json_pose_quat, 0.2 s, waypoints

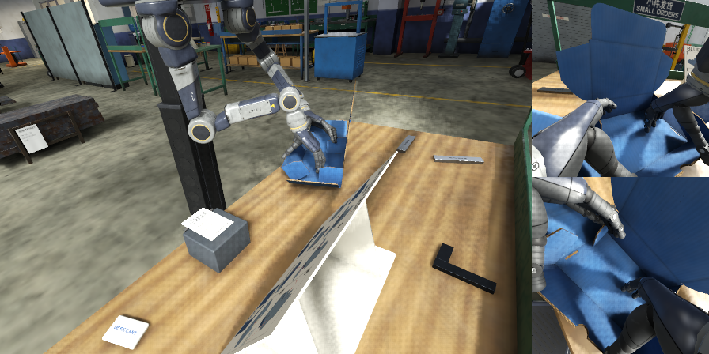R 391 -41 38, -33 -10 -94, 90 24 -35, 96, tips 15 -20 120, 21 106 124, 4 114 123, -13 107 122, -28 104 102. L 406 76 68, 10 -71 -70, -99 1 -15, 96, tips 23 29 113, 21 -120 116, 4 -120 117, -13 -122 113, -28 -115 94. Base. Camera 639 -867 521, -37 77 -53, 92 39 -8
{"right": {"position": [0.391, -0.041, 0.038], "rotation": [0.105, -0.598, -0.782, 0.142], "gripper": 0.096, "thumb": [0.015, -0.020, 0.120], "index": [0.021, 0.106, 0.124], "middle": [0.004, 0.114, 0.123], "ring": [-0.013, 0.107, 0.122], "little": [-0.028, 0.104, 0.102]}, "left": {"position": [0.406, 0.076, 0.068], "rotation": [0.223, 0.626, -0.676, 0.318], "gripper": 0.096, "thumb": [0.023, 0.029, 0.113], "index": [0.021, -0.120, 0.116], "middle": [0.004, -0.120, 0.117], "ring": [-0.013, -0.122, 0.113], "little": [-0.028, -0.115, 0.094]}, "base": [0.000, 0.000, 0.000]}

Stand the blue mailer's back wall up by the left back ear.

{"right": {"position": [0.388, -0.043, 0.027], "rotation": [0.125, -0.592, -0.778, 0.165], "gripper": 0.077, "thumb": [0.014, 0.009, 0.127], "middle": [0.006, 0.094, 0.128], "ring": [-0.013, 0.107, 0.121]}, "left": {"position": [0.410, 0.078, 0.057], "rotation": [0.203, 0.623, -0.680, 0.328], "thumb": [-0.003, 0.019, 0.115], "middle": [0.004, -0.121, 0.117], "ring": [-0.015, -0.120, 0.113], "little": [-0.027, -0.117, 0.092]}}
